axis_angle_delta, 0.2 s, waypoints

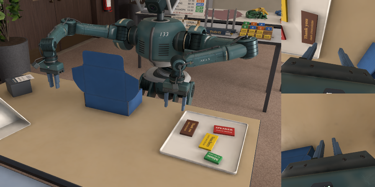R 510 -367 133, 0 -1 -100, 4 -100 1, 26. L 381 224 90, 1 -2 -100, 3 -100 2, 70. Base. Camera 1442 574 709, -80 -40 -45, -44 90 -1

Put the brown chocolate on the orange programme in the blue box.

right position: 0.0 0.0 0.0
left position: 2.1 5.5 -1.6; rotation: 0.94 -0.34 0.01 0.8
base: 0.0 0.0 0.0
